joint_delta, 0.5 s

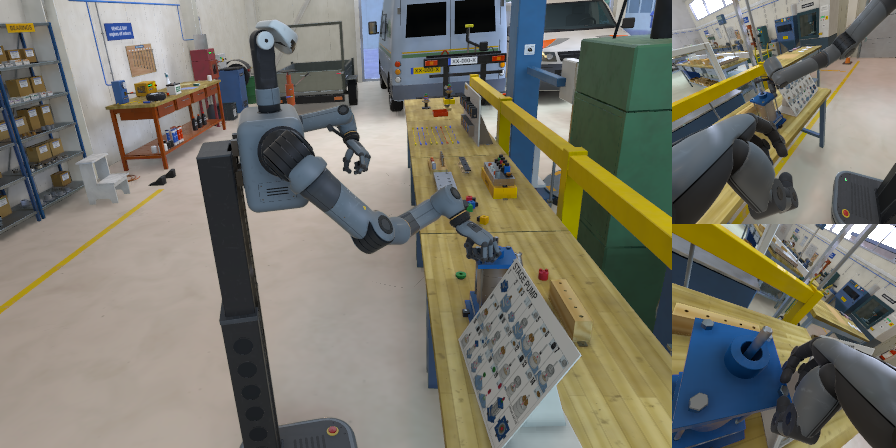R joints 38 11 -49 68 -4 -94 102, 633 -108 221, 4 -6 -100, 59 -80 7, 8, tips 17 28 107, 25 61 108, 6 44 74, -13 41 66. L joints -33 68 33 119 118 -84 -33, 331 381 393, -33 -28 -90, -64 77 0, 10, tips 18 -28 108, 26 -65 109, 6 -44 74, -13 -40 67. Torso joints 913. Base. Camera 45 -1383 933, 11 92 -38, 99 -15 -7

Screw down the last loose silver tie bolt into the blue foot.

R437648474667558734225493t500504501i500498501m500500501r500500500 L501500499498500500499500t500500500i501500500m500500500r500500500 B500500500
